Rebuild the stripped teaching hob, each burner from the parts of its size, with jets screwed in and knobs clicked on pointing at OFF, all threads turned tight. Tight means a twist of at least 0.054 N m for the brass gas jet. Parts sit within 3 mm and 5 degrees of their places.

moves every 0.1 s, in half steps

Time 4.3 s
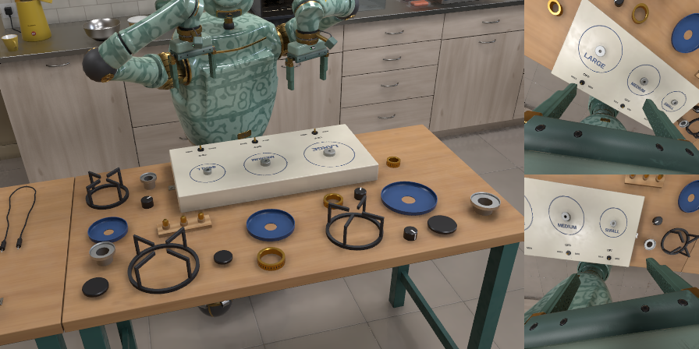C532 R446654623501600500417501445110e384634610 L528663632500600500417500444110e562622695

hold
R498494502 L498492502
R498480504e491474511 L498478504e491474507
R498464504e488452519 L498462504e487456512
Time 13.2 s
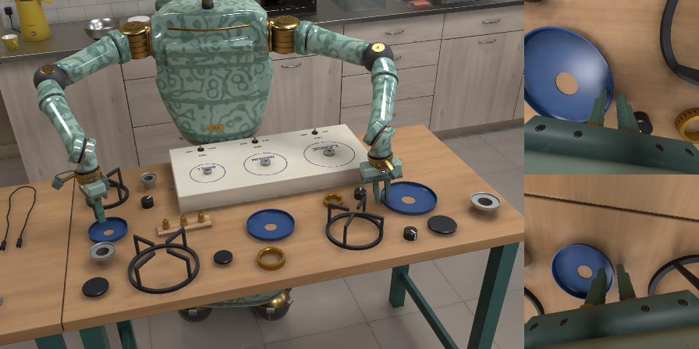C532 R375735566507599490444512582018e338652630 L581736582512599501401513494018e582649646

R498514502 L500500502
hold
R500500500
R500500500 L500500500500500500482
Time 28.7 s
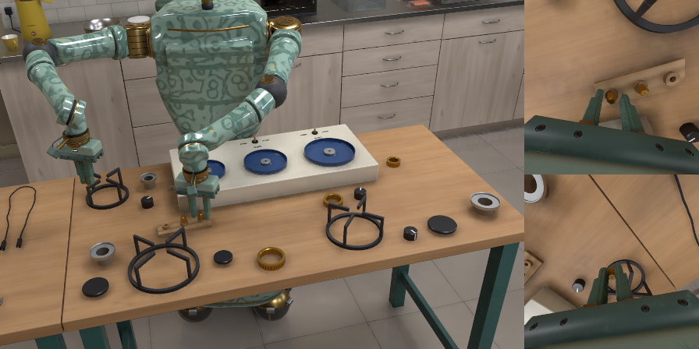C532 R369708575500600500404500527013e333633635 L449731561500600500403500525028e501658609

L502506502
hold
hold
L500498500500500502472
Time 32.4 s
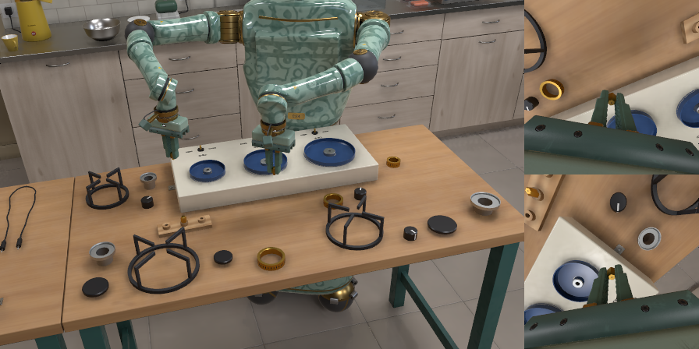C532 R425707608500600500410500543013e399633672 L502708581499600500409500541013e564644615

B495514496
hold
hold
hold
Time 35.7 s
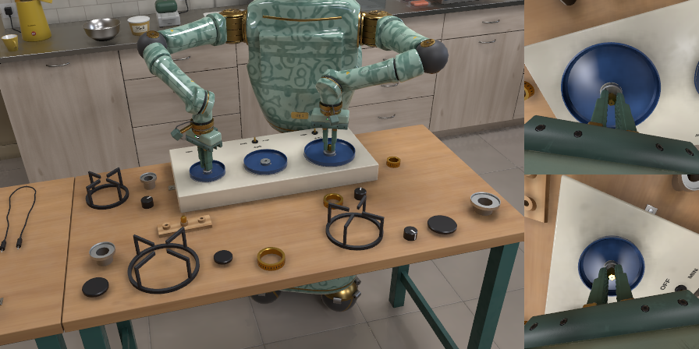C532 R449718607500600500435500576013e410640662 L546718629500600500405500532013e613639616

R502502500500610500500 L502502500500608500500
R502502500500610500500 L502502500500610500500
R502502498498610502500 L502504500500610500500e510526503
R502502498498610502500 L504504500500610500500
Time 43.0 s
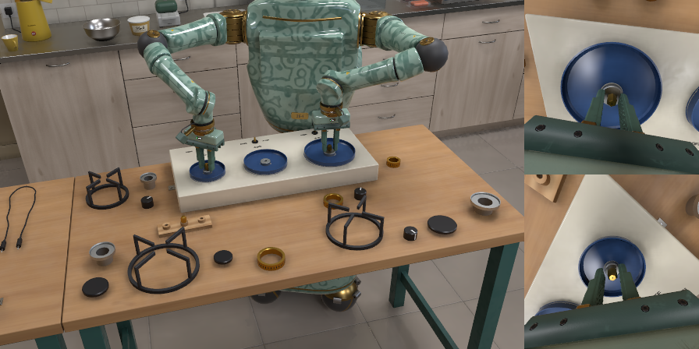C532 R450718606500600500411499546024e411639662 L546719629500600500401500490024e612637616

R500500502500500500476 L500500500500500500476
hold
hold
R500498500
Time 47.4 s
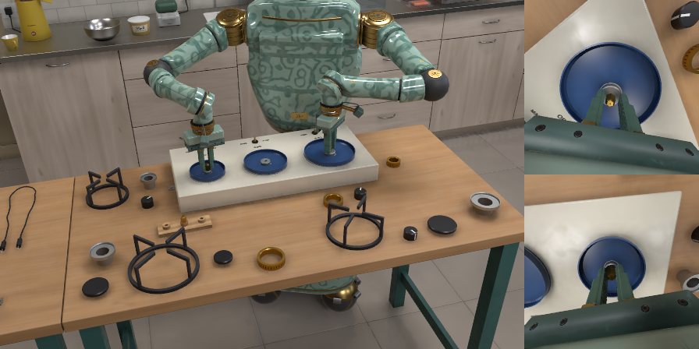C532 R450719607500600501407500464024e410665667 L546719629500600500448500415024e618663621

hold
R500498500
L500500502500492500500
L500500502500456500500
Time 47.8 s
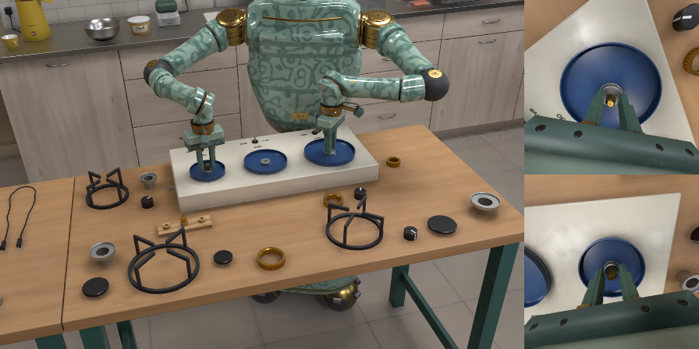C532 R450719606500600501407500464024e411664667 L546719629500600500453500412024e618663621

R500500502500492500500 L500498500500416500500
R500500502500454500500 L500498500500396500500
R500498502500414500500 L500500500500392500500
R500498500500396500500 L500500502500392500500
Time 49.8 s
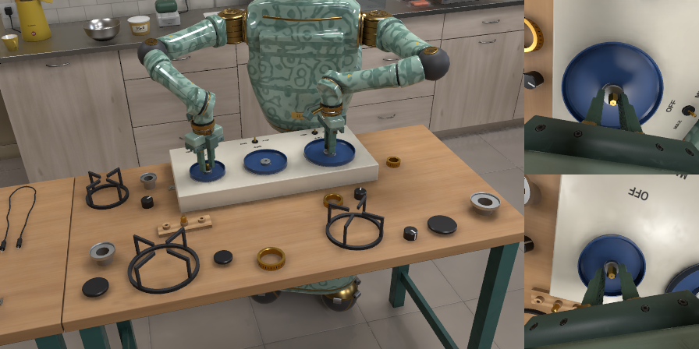C532 R450719606500600500564500577024e409646663 L546719629500600500465500594024e615644617

R500498500500392498500 L500500502500392500500
R500498500502392500500 L500500500500392500500
R500498502502392500500 L500498500500392502500
R500500500500392500500 L500498500500392502500
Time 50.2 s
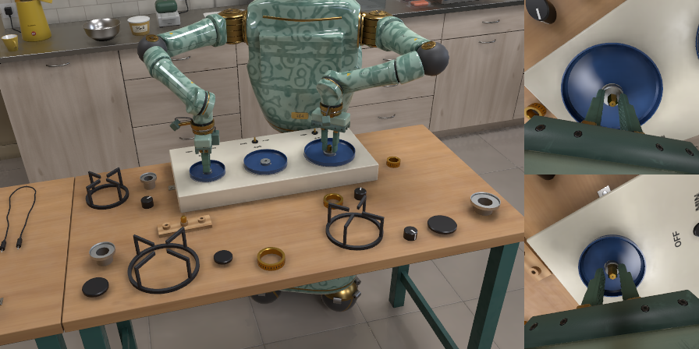C532 R450719606500600500489500599024e410643663 L546719629500600500408500540024e613640617

R500500502500392498500 L500500502500400500500
R500498502500392498500 L500500502500436500500
R500498500500400500500 L500498500500476500500
R500500500500438500500
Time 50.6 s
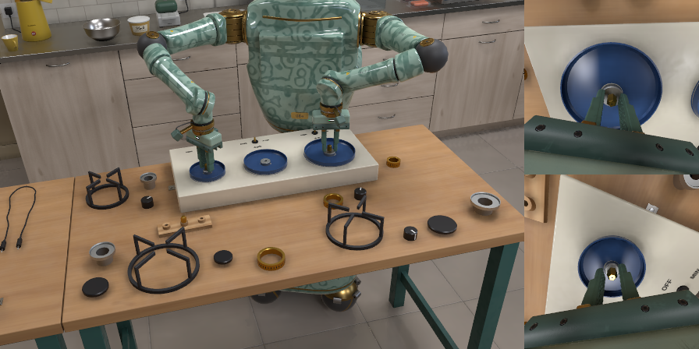C532 R450719606500600500425500566024e410640662 L546719629500600500400500502024e612638616

R500498500502478500500
L500500502
R500500502500500500500 L500500502500500500476
hold
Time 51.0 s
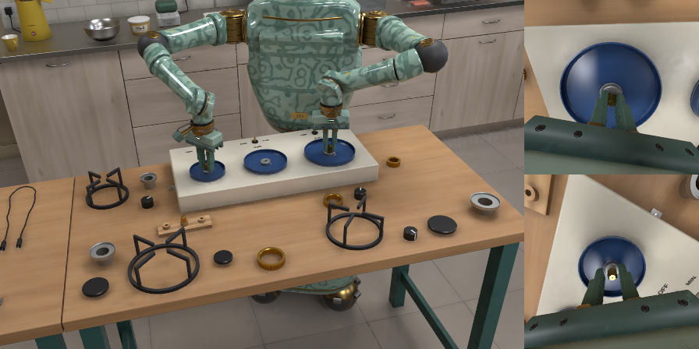C532 R449719606500600500422500562024e410640662 L546719629500600500400500502013e612638616

hold
hold
R502498500500500500476
hold
hold
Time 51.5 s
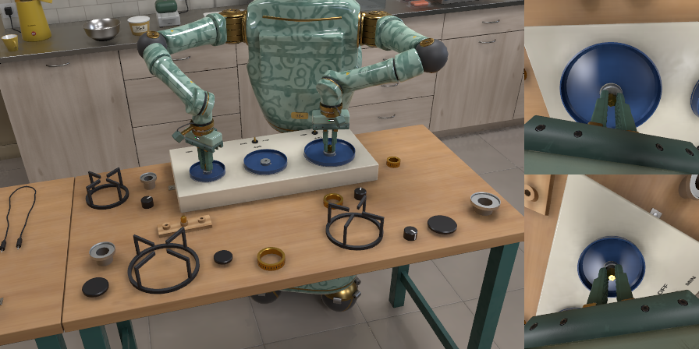C532 R449719607500600500422500562013e410640662 L546719629500600500400500502013e612638616

hold
L502498502500508500500
L502498502500546500500e506514501
R502498500500508500500 L502498502500586500500
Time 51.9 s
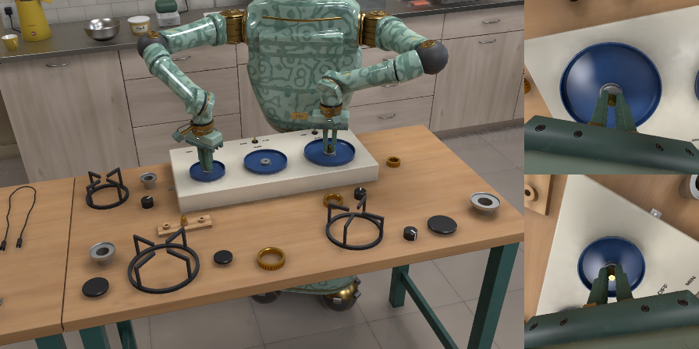C532 R449719607500600501422500563013e410640662 L546719629500600500403500525013e613639616

R502498500500546500500 L502498502500604500500
R502498500498584502500 L504498502500608500500
R502498500498604502500 L504500500500608500500
R502498500498608502500 L504500500500608500500
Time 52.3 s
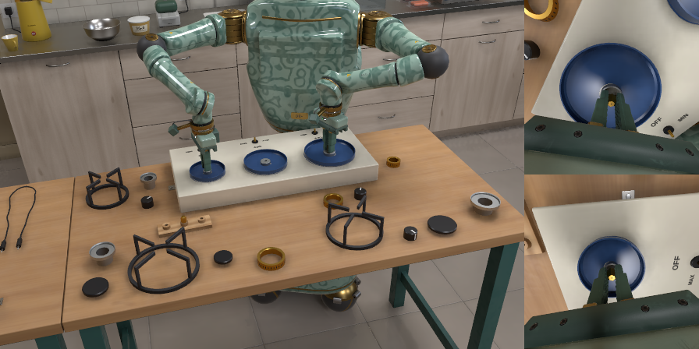C532 R449719607500600500473500596013e410642663 L546719630500600500450500587013e614643617

R502498500500608502500 L506498499498608500500
R504498498500606502500 L506498499498608500500
R504498498498606502500 L506498497498608498500
R504498498498610502500 L506498497498610498500
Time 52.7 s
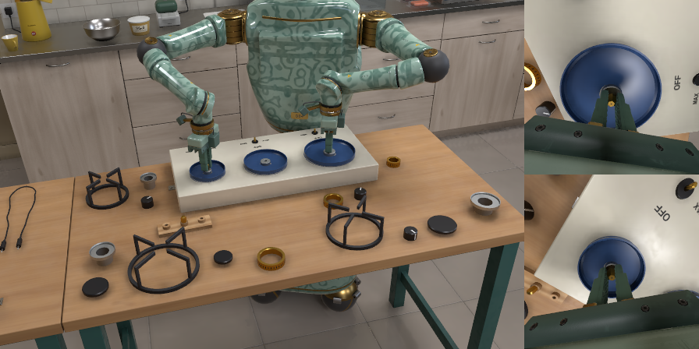C532 R449719607500600501551500586013e409645663 L545719630500600500528500596013e615646617

R504498498498608500500 L506498495498608500500
R504498496498608500500 L506498495498608500500
R504498496498606500500 L506498495498608498500e506518503
R504498496498608500500 L505498493498608498500
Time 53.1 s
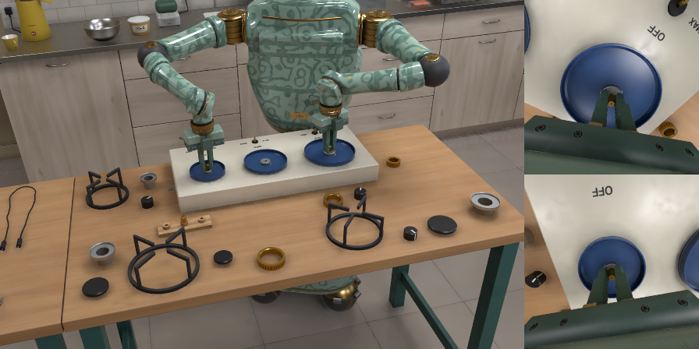C532 R449719607500600501597500523013e409649664 L546719630500600501588500547013e616650618

R502498496498610502500e500510502 L505498493498610500500
R501498494498608502500 L503498494498610500500
R501498494498606502500 L503498494498610500500
R501498494498606502500 L503498494498608500500
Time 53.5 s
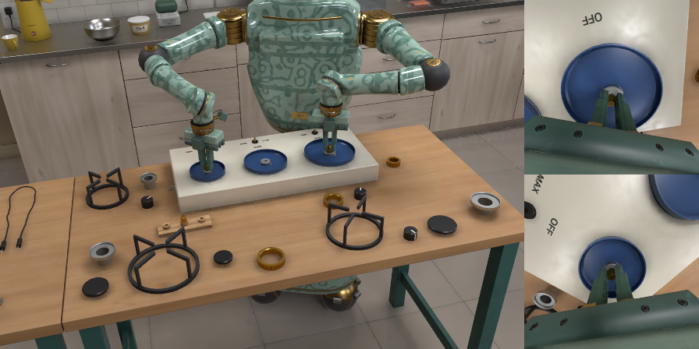C532 R450719607500600501584500446013e409652665 L546719630500600501595500468013e617654619

R501498494498608502500 L501498494498608500500
R499498494498600502500 L501498494498600502500
R500498496498564502500 L501498494498564502500
hold
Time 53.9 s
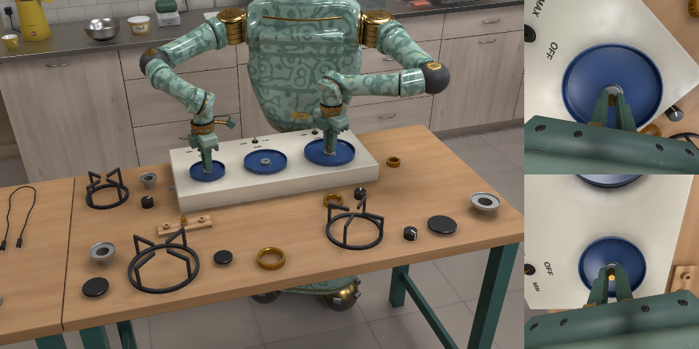C532 R450719607500600501541500409013e409655666 L546719630500600501562500421013e617656619

R500498496 L499498494498504500500
hold
hold
R500498496500542502500 L499498494498544502500
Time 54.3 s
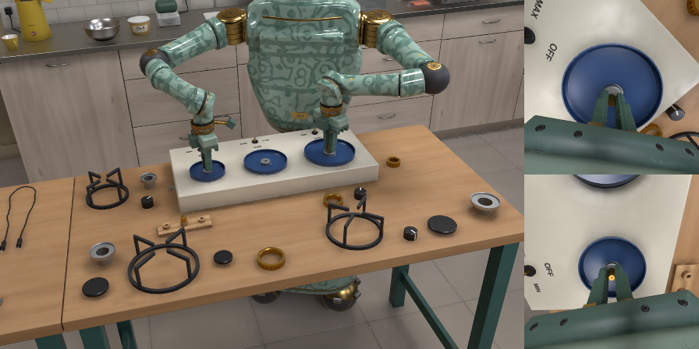C532 R450719607500600501537500407013e409655666 L546719630501600501558500419013e617656619

R500498496498586502500 L500498496498588502500
R500498496498602502500 L500498496498604502500
R500498496500604502500 L500498496498606502500
R500498496500604502500 L500498496498606502500
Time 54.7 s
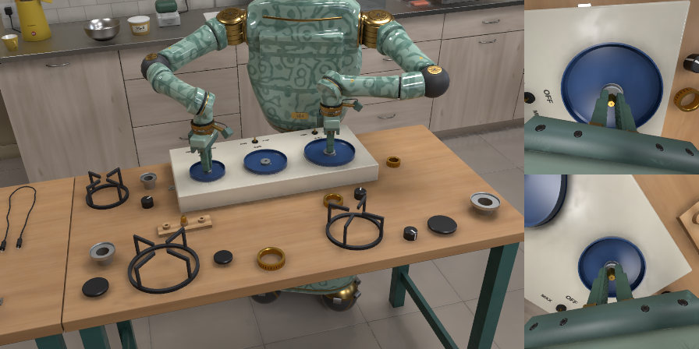C532 R450719607500600501463501407013e409659666 L546719630501600500486500401013e618659620

R500498498500604502500 L500498498498600502500
R500498498498604500500 L500498498498562502500
R500498498498598500500 L500498498500524500511
R500498498500560500500
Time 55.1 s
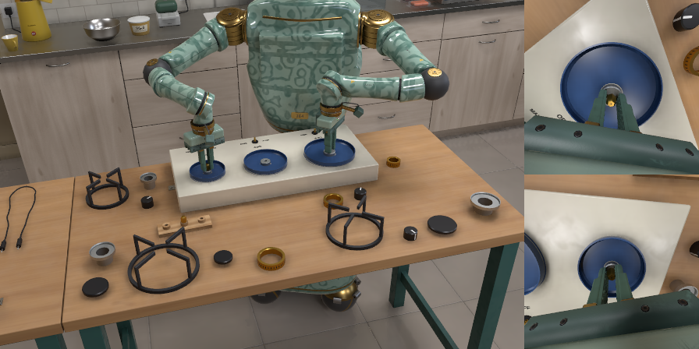C532 R450719607500600500411500454013e410664667 L546719629501600500449500414024e618662621

R500498498500522500500
L500500502500498502500
R500498500500500500511
hold
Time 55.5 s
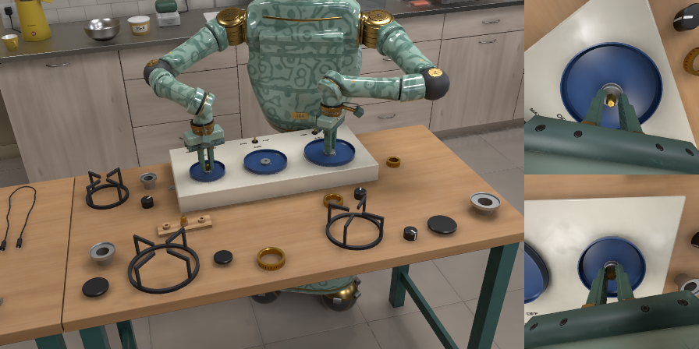C532 R450719607500600500409500459024e410664667 L546719629500600500450500413024e618662621

hold
hold
L500500500500492500500
L500500500500456500500e500502500
R502498500500492500500 L500498500500416500500
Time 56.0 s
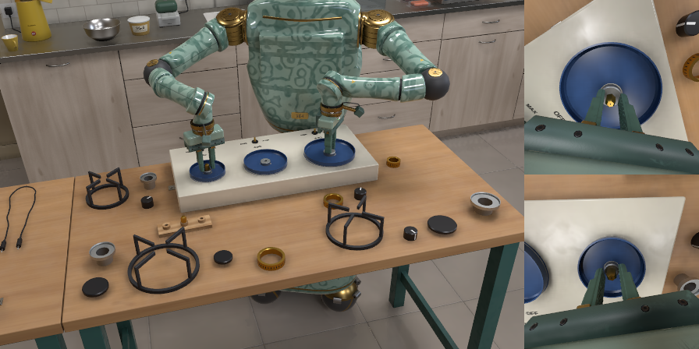C532 R450719607500600501409500458024e410664667 L546719629500600500463500407024e618662621

R500498500500454500500 L500498502500396500500
R500498500500414500500 L500498502500392500500
R500498502500398500500 L500500502500394500500
R500500502500394500500 L500500502500392500500
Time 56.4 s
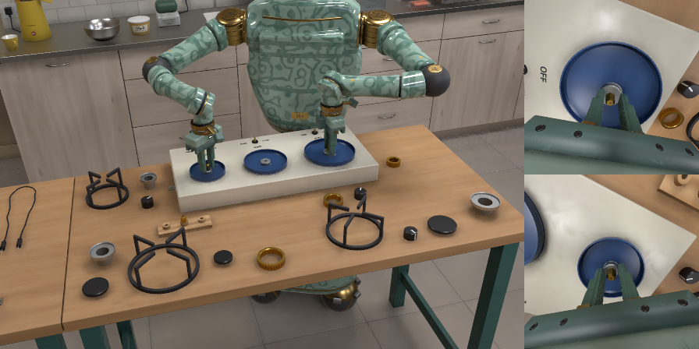C532 R450719606500600501443500418024e410661666 L546719629500600500539500408024e618658620

R500500500500394500500 L500498500500392500500
R500498500500392498500 L500498500502392500500
R500498502500392498500 L500498500500392500500
R500498502500392500500 L500500502500394500500
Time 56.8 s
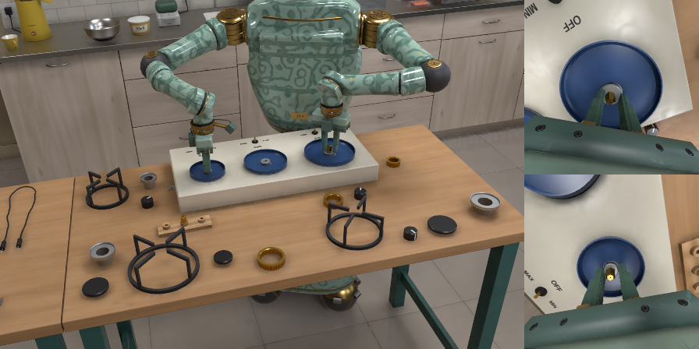C532 R450719606500600500519500402024e409657666 L546719629500600500593500464024e617654619

R500498500500392500500 L500500502500392500500
R500498500500392500500 L500498500500392500500
R500500502500394500500 L500498502500392500500
R500500502500392498500 L500498502500390500500e498490498
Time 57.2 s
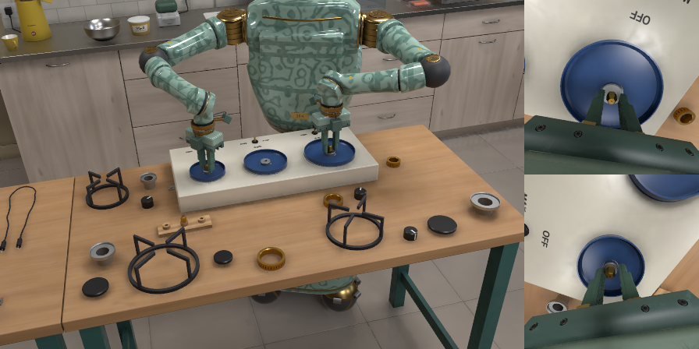C532 R450719607499600500584501445024e409653665 L546719629500600500590500543024e616650618

R500498500500390498500 L500500502502392500500
R500498500500392500500 L500500500500394500500
R500498500500392500500 L500500500500392500500
R500498502502394500500 L500498502500392500500
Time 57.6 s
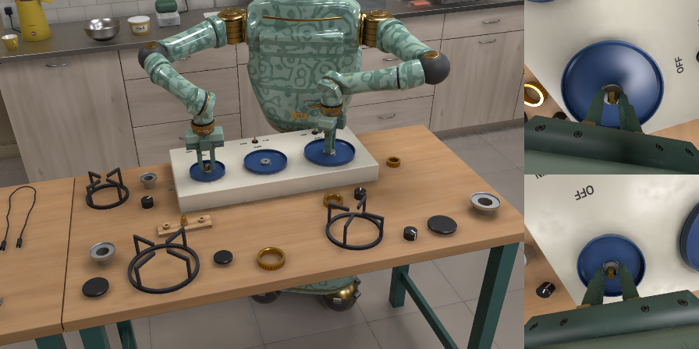C532 R450719606500600500597500523024e409649664 L546719629500600500532500595024e615647618

R500500502502392500500 L500498502500390500500
R500498500500390498500 L500500502500392500500
R500498500500392498500 L500500500500394502500
R498498502500392500500 L500498500500392502500
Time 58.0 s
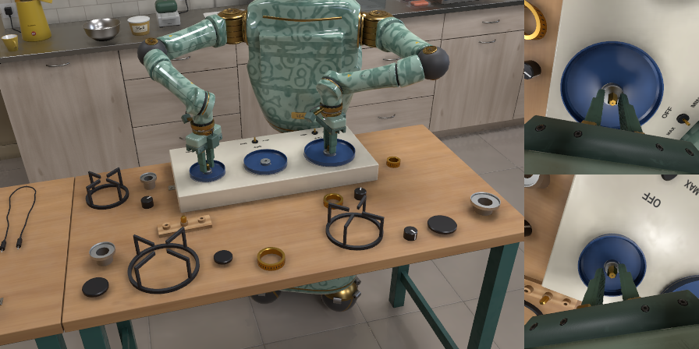C532 R450719606500600500550500586024e409645663 L546719629500600500453500588024e614643617

R500500502500394500500 L502498500502392500500
R500500502502394500500 L500498502502394500500
R500498500502392500500 L500500502500392500500e496490498
R500498500500392498500 L500500502500400500500
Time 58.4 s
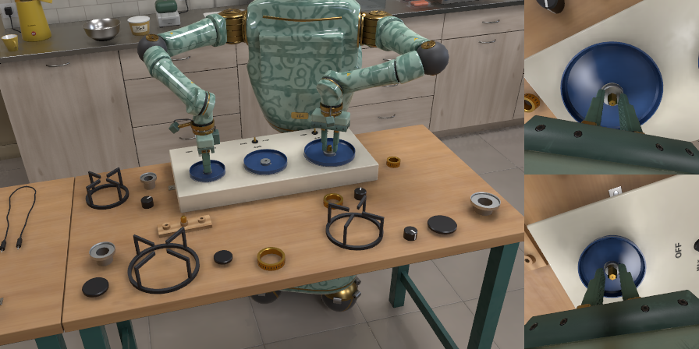C532 R450719607499600501473499596024e410642662 L546719629500600500404500527024e613640617

R500498500500394498500 L500498500500438500500
R500500502502402500500 L500498500500478500500
R500500500500436500500
R500498500500476500500
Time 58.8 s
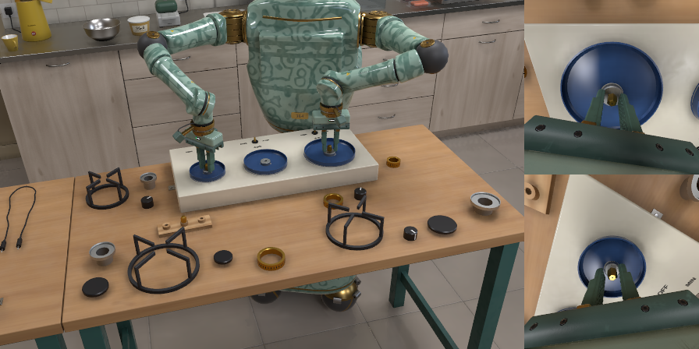C532 R450719606500600500419500559024e410640662 L546719629500600500400500500024e613639616

R500498502
L500500502500500500476
hold
hold
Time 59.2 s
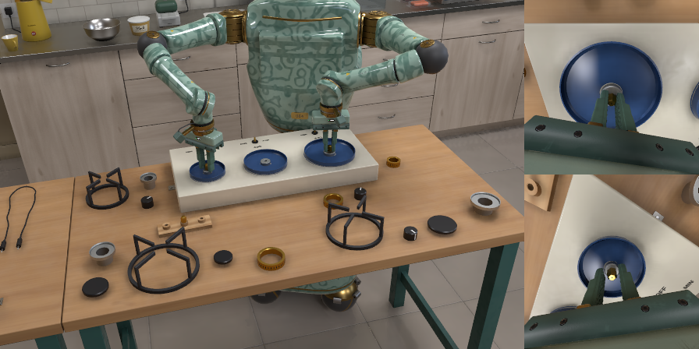C532 R449719606500600500418500558024e410640662 L546719629500600500400500500013e613639616

hold
R500498502500500500476
hold
hold
